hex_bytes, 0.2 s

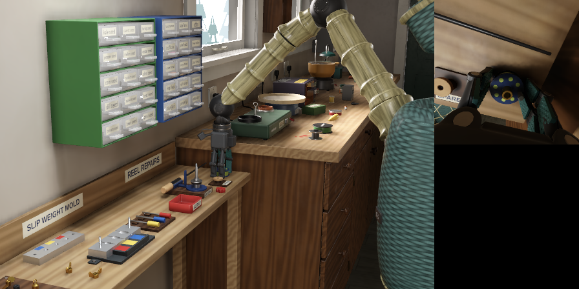R 18 589 2062, 0 100 1, 35 -1 94, 64. Camera 606, 0 23 97, 100 -1 0

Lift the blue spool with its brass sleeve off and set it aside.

7FF7FE80080080080065A
